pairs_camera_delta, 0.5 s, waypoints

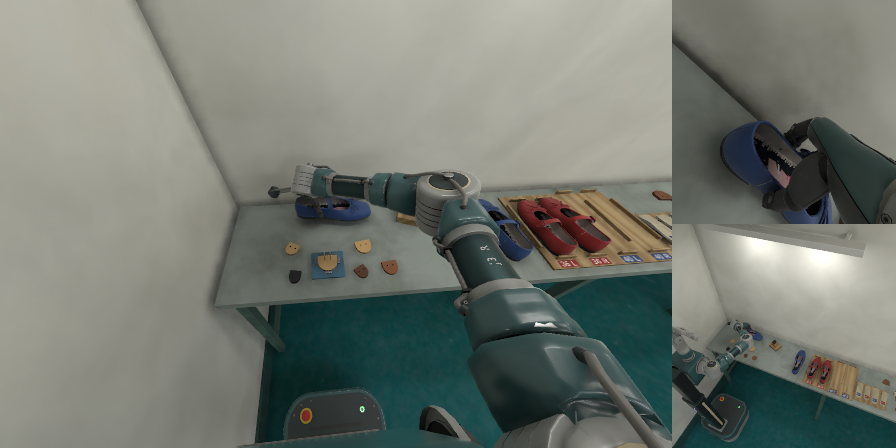R -55 -65 778, 21 61 77, -7 -77 63, 61, tips 15 3 125, 24 78 125, 6 80 125, -10 43 56, -22 42 50. Base. Head -5 50. Camera 617, 0 -64 -77

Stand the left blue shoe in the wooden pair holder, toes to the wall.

position x=-1 y=-68 z=-84 rotation rx=-0.1 ry=+0.1 rz=-0.1 grip=-15 thumb thumb_x=+2 thumb_y=+43 thumb_z=-7 index index_x=-2 index_y=-21 index_z=-5 middle middle_x=-1 middle_y=-20 middle_z=-6 ring ring_x=+0 ring_y=+0 ring_z=-1 little little_x=+0 little_y=+0 little_z=+0 | base forward=+0 left=+0 turn_left=+0.0 | head pan=-0.1 tilt=+0.0
